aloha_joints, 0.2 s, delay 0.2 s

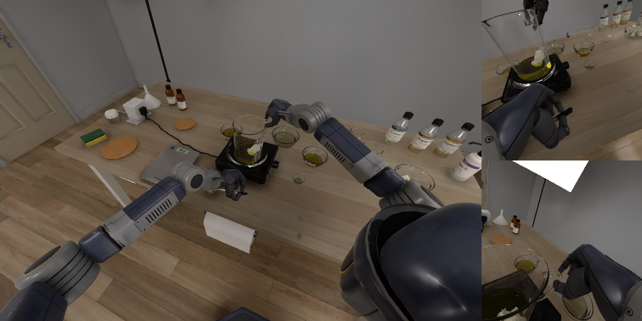R joints 67 64 -73 87 44 -43 39, 645 -365 201, 46 19 -87, 87 -28 40, 8, tips 15 30 124, 15 62 125, 6 43 74, -10 41 66, -22 39 59. L joints 3 56 -74 70 65 -48 21, 466 -183 56, -30 -31 -90, -71 70 -1, 1, tips 18 -34 107, 19 -55 109, 6 -45 67, -9 -41 60, -21 -40 54. Torso joints 670. Camera 109 -33 632, 64 -26 -72, -38 -92 0
[0.058, 0.983, -1.297, 1.222, 1.135, -0.843, 0.365, 0.01, 0.018, -0.034, 0.107, 0.019, -0.055, 0.109, 0.006, -0.045, 0.067, -0.009, -0.041, 0.060, -0.021, -0.040, 0.054, 1.172, 1.114, -1.273, 1.516, 0.768, -0.743, 0.674, 0.08, 0.015, 0.030, 0.124, 0.015, 0.062, 0.125, 0.006, 0.043, 0.074, -0.010, 0.041, 0.066, -0.022, 0.039, 0.059, 0.670]

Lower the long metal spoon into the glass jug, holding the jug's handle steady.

[0.108, 0.950, -1.140, 1.149, 1.456, -0.914, 0.153, 0.00, 0.018, -0.038, 0.104, 0.020, -0.050, 0.106, 0.006, -0.045, 0.067, -0.010, -0.041, 0.060, -0.021, -0.040, 0.054, 1.172, 1.113, -1.273, 1.516, 0.768, -0.743, 0.673, 0.00, 0.015, 0.035, 0.124, 0.017, 0.054, 0.126, 0.006, 0.043, 0.073, -0.010, 0.040, 0.066, -0.022, 0.039, 0.059, 0.670]
